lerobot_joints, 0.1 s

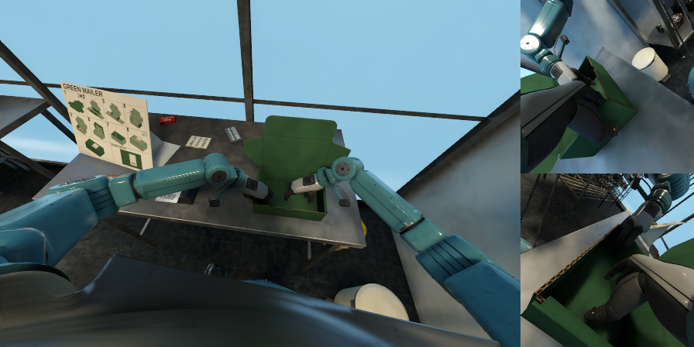R joints 42 23 -53 80 73 -66 -61, 449 -65 18, 7 2 -100, -7 100 1, 43, tips 20 3 125, 21 90 127, 4 33 71. L joints 45 39 -70 103 62 -47 -36, 410 81 34, 22 0 -98, -7 100 -1, 23, tips 15 -29 123, 21 -67 125, 4 -67 124. Torso joints 407. Base. Head 11 53. Camera 109 14 596, 59 11 -80, 19 -98 0
{"right_j1.pos": 41.8, "right_j2.pos": 23.0, "right_j3.pos": -52.8, "right_j4.pos": 79.5, "right_j5.pos": 72.7, "right_j6.pos": -65.5, "right_j7.pos": -61.3, "right_grip.pos": 45, "right_thumb_x.pos": 20.2, "right_thumb_y.pos": 3.2, "right_thumb_z.pos": 125.3, "right_index_x.pos": 21.5, "right_index_y.pos": 89.7, "right_index_z.pos": 126.5, "right_middle_x.pos": 3.7, "right_middle_y.pos": 33.0, "right_middle_z.pos": 70.8, "left_j1.pos": 44.7, "left_j2.pos": 39.2, "left_j3.pos": -69.8, "left_j4.pos": 103.2, "left_j5.pos": 62.1, "left_j6.pos": -47.0, "left_j7.pos": -36.0, "left_grip.pos": 24, "left_thumb_x.pos": 14.9, "left_thumb_y.pos": -28.9, "left_thumb_z.pos": 123.4, "left_index_x.pos": 21.1, "left_index_y.pos": -67.4, "left_index_z.pos": 124.9, "left_middle_x.pos": 4.0, "left_middle_y.pos": -66.7, "left_middle_z.pos": 124.4, "t1.pos": 407.4, "forward.pos": 0.0, "left.pos": 0.0, "turn_left.pos": 0.0, "pan.pos": 10.9, "tilt.pos": 53.1}

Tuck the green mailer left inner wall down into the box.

{"right_j1.pos": 40.7, "right_j2.pos": 23.0, "right_j3.pos": -52.4, "right_j4.pos": 77.8, "right_j5.pos": 74.1, "right_j6.pos": -64.4, "right_j7.pos": -63.8, "right_grip.pos": 67, "right_thumb_x.pos": 15.5, "right_thumb_y.pos": -13.6, "right_thumb_z.pos": 122.3, "right_index_x.pos": 21.4, "right_index_y.pos": 102.7, "right_index_z.pos": 123.6, "right_middle_x.pos": 3.8, "right_middle_y.pos": 33.4, "right_middle_z.pos": 70.4, "left_j1.pos": 44.8, "left_j2.pos": 39.0, "left_j3.pos": -69.9, "left_j4.pos": 102.7, "left_j5.pos": 62.0, "left_j6.pos": -47.3, "left_j7.pos": -35.9, "left_grip.pos": 5, "left_thumb_x.pos": 16.9, "left_thumb_y.pos": -45.1, "left_thumb_z.pos": 122.3, "left_index_x.pos": 21.1, "left_index_y.pos": -56.4, "left_index_z.pos": 124.2, "left_middle_x.pos": 4.0, "left_middle_y.pos": -50.8, "left_middle_z.pos": 120.3, "t1.pos": 406.6, "forward.pos": 0.0, "left.pos": 0.0, "turn_left.pos": 0.0, "pan.pos": 10.9, "tilt.pos": 53.1}
